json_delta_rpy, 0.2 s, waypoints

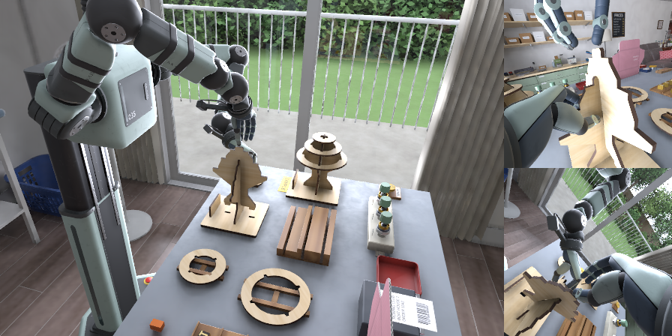R 417 33 262, 0 -1 -100, 1 100 -1, 20, tips 13 23 105, 18 56 105, 4 56 106, -10 56 102. L 418 37 142, 10 -71 -69, -97 8 -22, 0, tips 14 -32 103, 19 -47 107, 4 -44 105, -10 -41 102. Base. Camera 683 -836 710, -22 83 -51, 96 27 1

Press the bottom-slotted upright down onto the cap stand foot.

{"right": {"position": {"x": 0.1, "y": 1.7, "z": -10.5}, "rotation": {"roll": 0.0, "pitch": 0.0, "yaw": 0.1}, "thumb": {"thumb_x": 0.0, "thumb_y": 0.1, "thumb_z": 0.0}, "index": {"index_x": -0.5, "index_y": 0.3, "index_z": -0.1}, "middle": {"middle_x": 0.0, "middle_y": 0.1, "middle_z": 0.0}, "ring": {"ring_x": 0.3, "ring_y": -0.3, "ring_z": -0.1}}, "left": {"position": {"x": -0.5, "y": 0.6, "z": -4.7}, "rotation": {"roll": 0.4, "pitch": 0.3, "yaw": 0.0}, "thumb": {"thumb_x": -3.0, "thumb_y": -16.0, "thumb_z": -6.7}, "index": {"index_x": -1.5, "index_y": 10.1, "index_z": -3.5}, "middle": {"middle_x": 0.5, "middle_y": 3.0, "middle_z": -1.9}, "ring": {"ring_x": 0.4, "ring_y": 3.0, "ring_z": -1.4}}}
